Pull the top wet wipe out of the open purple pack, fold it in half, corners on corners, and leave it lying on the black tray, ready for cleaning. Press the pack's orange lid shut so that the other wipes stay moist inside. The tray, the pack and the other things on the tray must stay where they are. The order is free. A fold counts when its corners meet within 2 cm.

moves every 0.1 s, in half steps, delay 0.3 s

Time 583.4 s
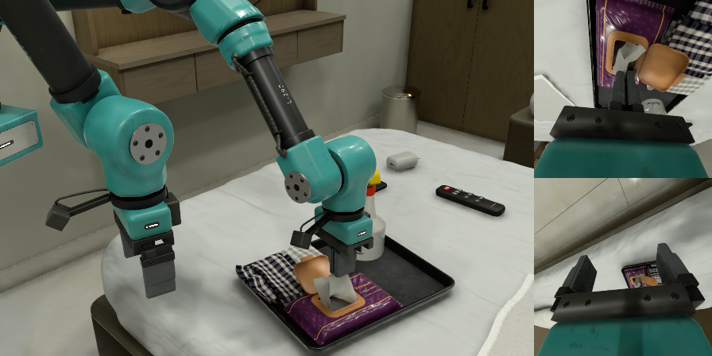C526 R455613407500600500453500588094 L527644450503600496448505585002

L500414500
L500412500
L500416500
L502428500
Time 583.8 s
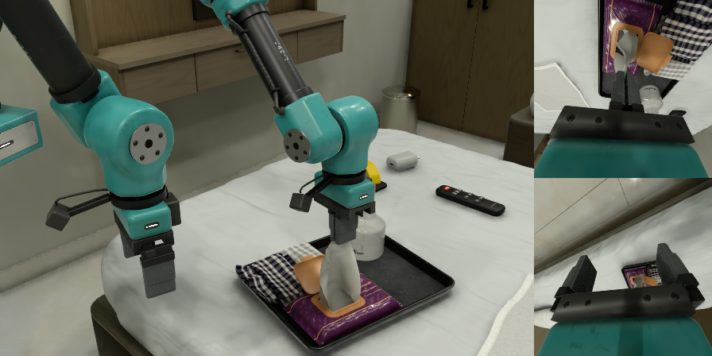C526 R455613407500600500453500588094 L527626450503600496448505585002

L500444500
L500470500
L500492500
L500500500
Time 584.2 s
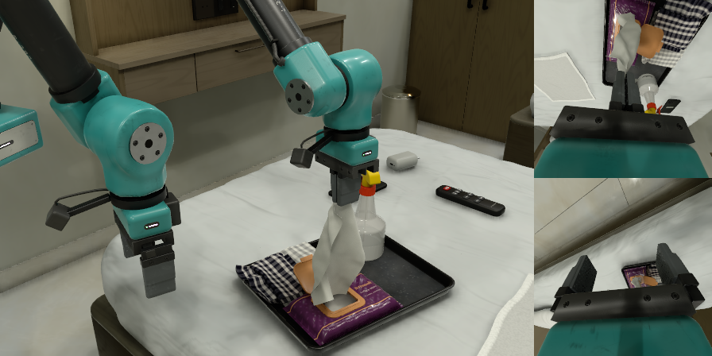C526 R455613407500600500453500588094 L527609450503600496448505585002

hold
hold
hold
hold
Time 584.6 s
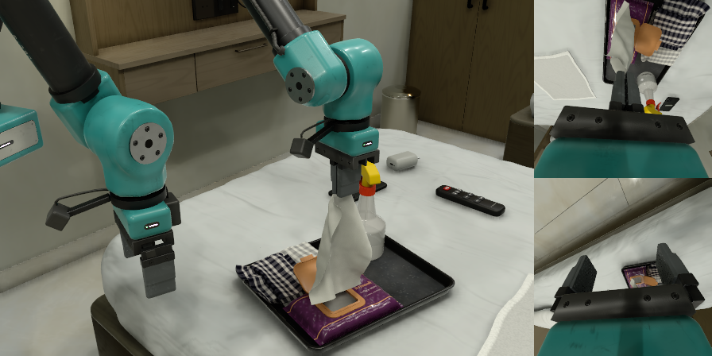C526 R455613407500600500453500588094 L527607450502600496448505585002

hold
hold
hold
hold
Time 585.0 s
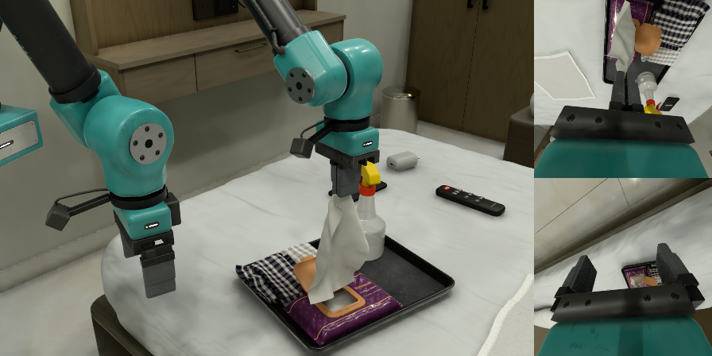C526 R455613407500600500453500588094 L527607450502600496448505585002

hold
hold
hold
hold
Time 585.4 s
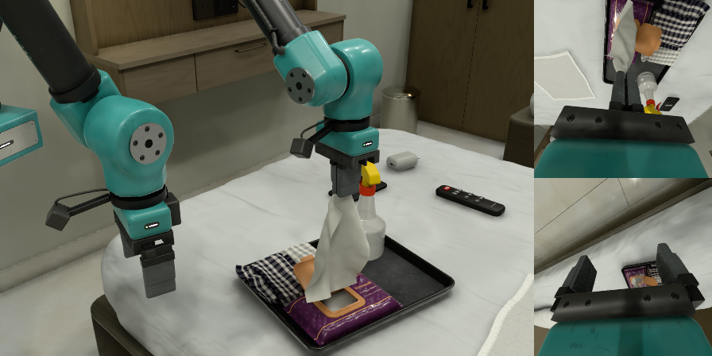C526 R455613407500600500453500588094 L527607450502600496448505585002

hold
hold
hold
hold
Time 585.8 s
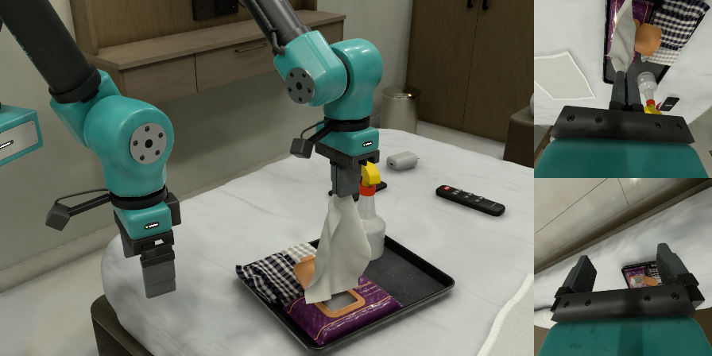C526 R455613407500600500453500588094 L527607450502600496448505585002

hold
hold
hold
hold
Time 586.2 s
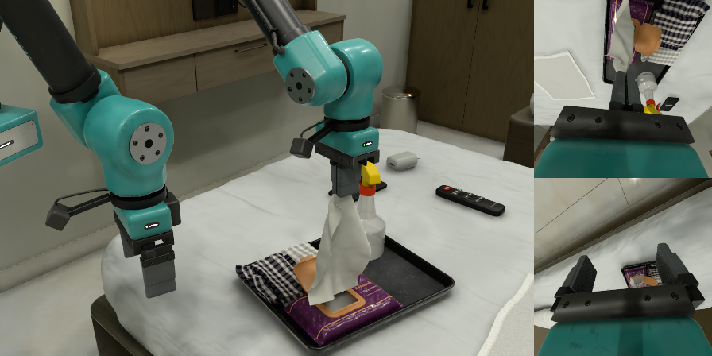C526 R455613407500600500453500588094 L527607450502600496448505585002

hold
hold
hold
hold
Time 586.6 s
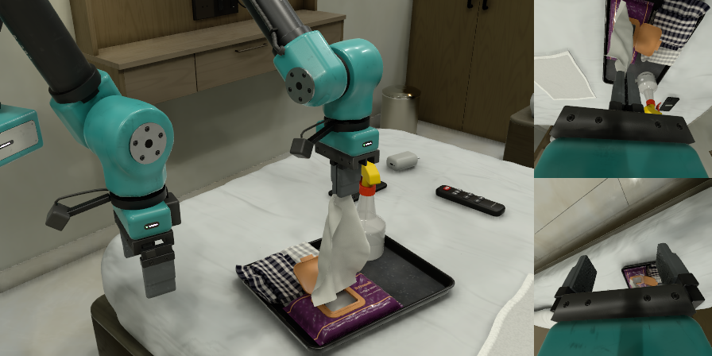C526 R455613407500600500453500588094 L527607450502600496448505585002

hold
hold
hold
hold
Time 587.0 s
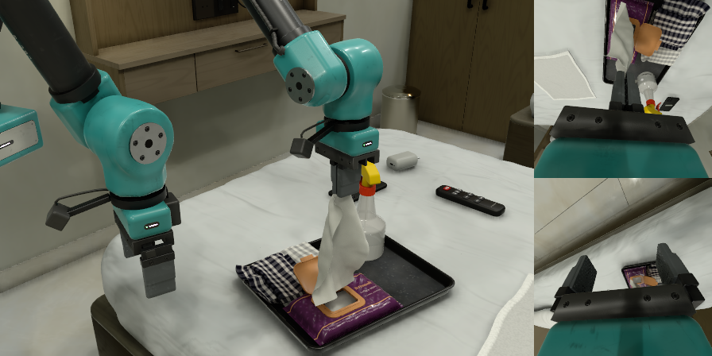C526 R455613407500600500453500588094 L527607450502600496448505585002

hold
hold
hold
hold
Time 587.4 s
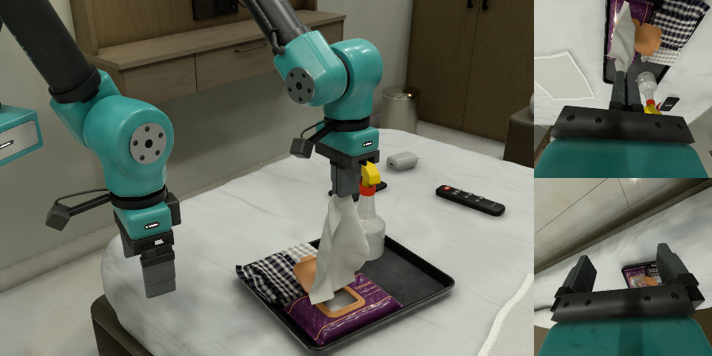C526 R455613407500600500453500588094 L527607450502600496448505585002

hold
hold
hold
hold
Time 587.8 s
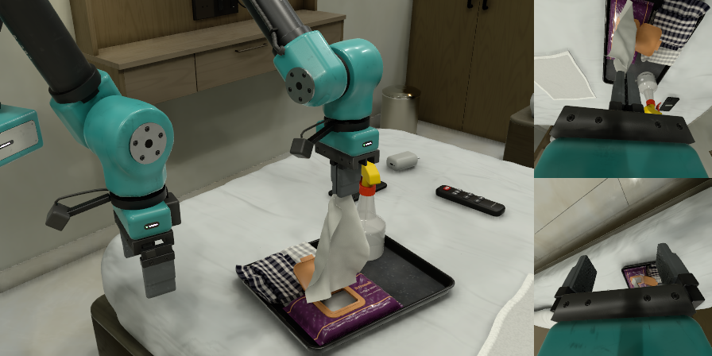C526 R455613407500600500453500588094 L527607450502600496448505585002

hold
hold
L490480511
L475460524
L454454548502500501500
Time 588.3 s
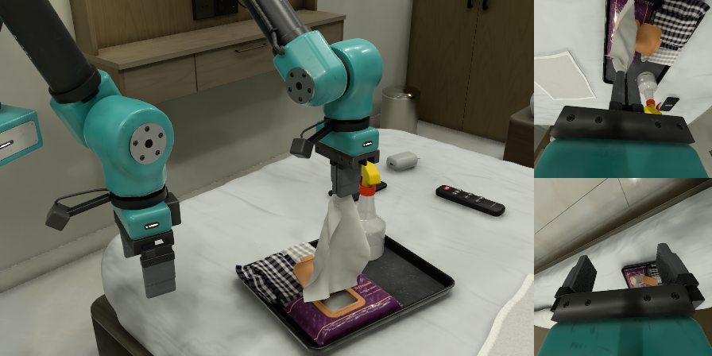C526 R455613407500600500453500588094 L527607450502600496448505585002

L434462569
L421478584505500503500
L413492594507500504500
L410500597508500506500
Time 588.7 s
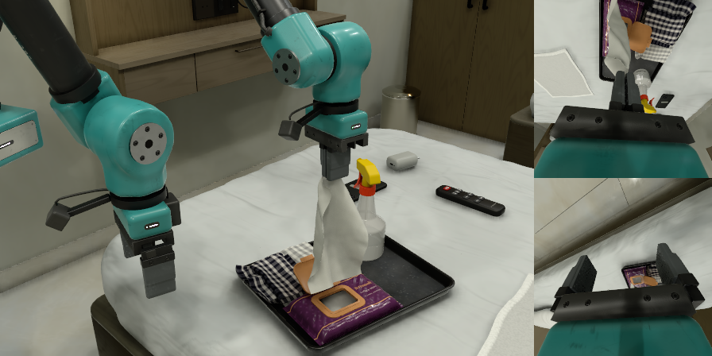C526 R455613407500600500453500588094 L521600456502600497448504585002

L410500597508500506500
L414504598507500504500
L417506600507500504500
L419512601507500504500
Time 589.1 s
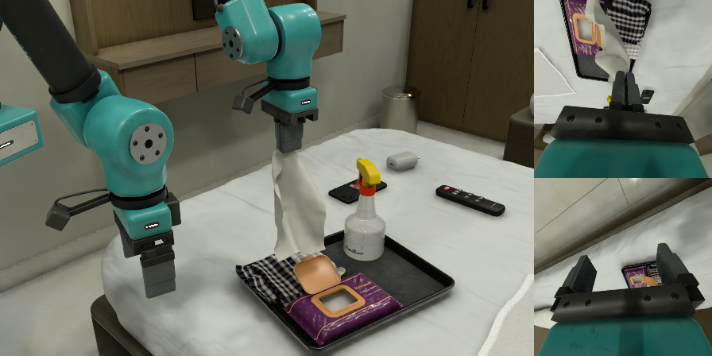C526 R455613407500600500453500588094 L503597476500600501448499585002

L425516602505500503500
L430520603505500503500
L428524605505500503500
L430526605503500503500
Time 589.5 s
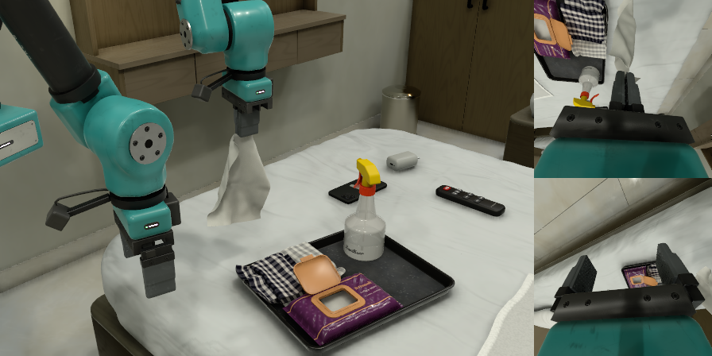C526 R455613407500600500453500588094 L484598498497600506448493585002

L434526604503500503500
L434530602505500503500
L442536592
L471552550502500501500
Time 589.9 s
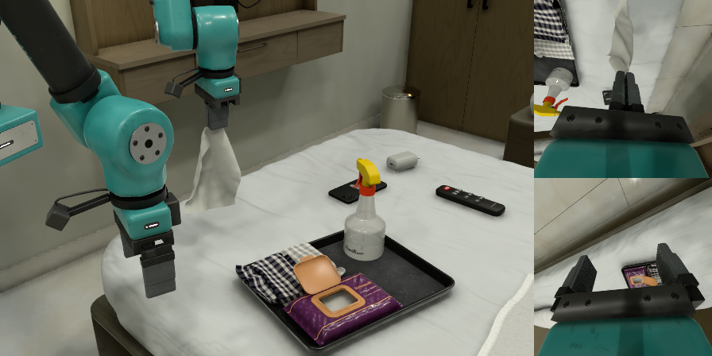C526 R455613407500600500453500588094 L469603521495599509448489585002

L502566501
L522566472502500500500
L530560460502500500500
L531548448506500499500
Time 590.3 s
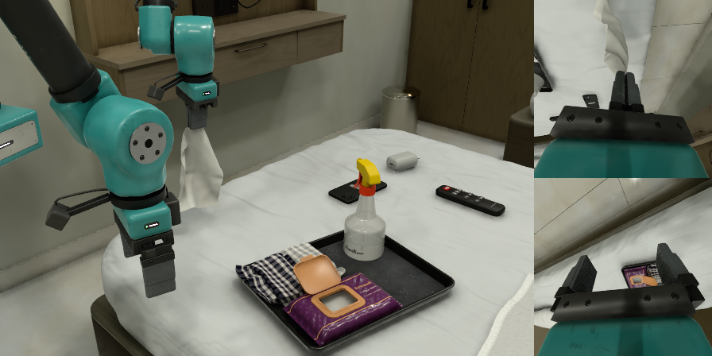C526 R455613407500600500453500588094 L457612539493599511448487585002

L530542435510500498500
L529540433512500497500
L530542435512500499500
L528548436512500499500
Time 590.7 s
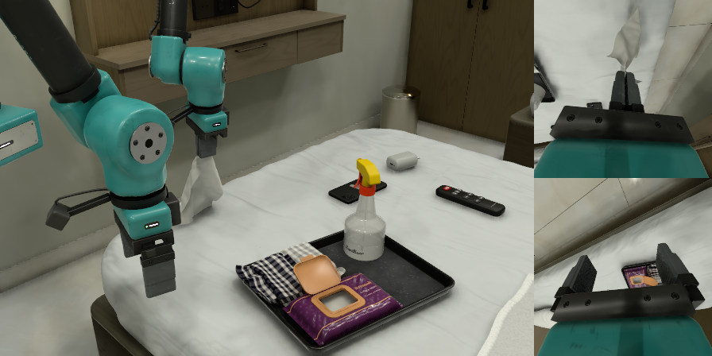C526 R455613408500600500453500588094 L463626530493599514448484584002

L525550441514498497500
L525552443514498497500
L525554443514500497500
L523554449514500497500
